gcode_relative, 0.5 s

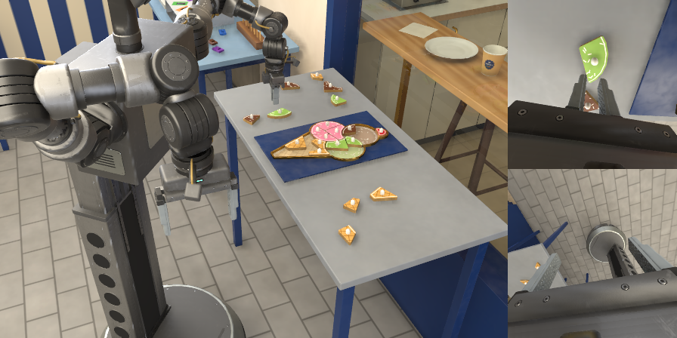R 410 -379 1285, 0 0 -100, -77 -64 0, 110. L 183 656 923, 0 0 -100, 54 -84 0, 20. Base. Camera 778 -1008 1945, -30 73 -61, 93 36 -3

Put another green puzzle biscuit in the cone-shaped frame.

T2 G91 G1 X13.0 Y8.8 Z-34.3
